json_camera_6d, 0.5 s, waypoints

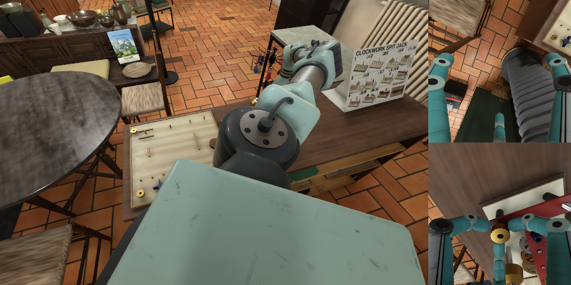R 313 -203 872, 0 60 80, -52 69 -51, 30, tips 0 -23 132, 20 11 132, -20 11 132. L -459 153 239, 0 60 80, 32 -76 57, 142, tips 0 82 147, 71 -41 147, -71 -41 147. Base. Head -71 53. Camera 659, 0 -60 -80
{"right": {"position": [0.313, -0.203, 0.872], "rotation": [0.856, 0.415, -0.308, -0.517, 0.685, -0.513], "gripper": 0.030, "thumb": [0.000, -0.023, 0.132], "index": [0.020, 0.011, 0.132], "middle": [-0.020, 0.011, 0.132]}, "left": {"position": [-0.459, 0.153, 0.239], "rotation": [-0.946, -0.260, 0.195, 0.325, -0.756, 0.569], "gripper": 0.142, "thumb": [0.000, 0.082, 0.147], "index": [0.071, -0.041, 0.147], "middle": [-0.071, -0.041, 0.147]}, "base": [0.000, 0.000, 0.000], "head": [-1.239, 0.925]}

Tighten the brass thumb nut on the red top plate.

{"right": {"position": [0.312, -0.204, 0.870], "rotation": [0.750, -0.529, 0.398, 0.662, 0.599, -0.450], "gripper": 0.031, "thumb": [0.000, -0.024, 0.133], "index": [0.020, 0.011, 0.132], "middle": [-0.021, 0.011, 0.132]}, "left": {"position": [-0.459, 0.154, 0.239], "rotation": [-0.946, -0.259, 0.196, 0.325, -0.756, 0.569], "gripper": 0.142, "thumb": [0.000, 0.082, 0.147], "index": [0.071, -0.041, 0.147], "middle": [-0.071, -0.041, 0.147]}, "base": [0.000, 0.000, 0.001], "head": [-1.239, 0.925]}
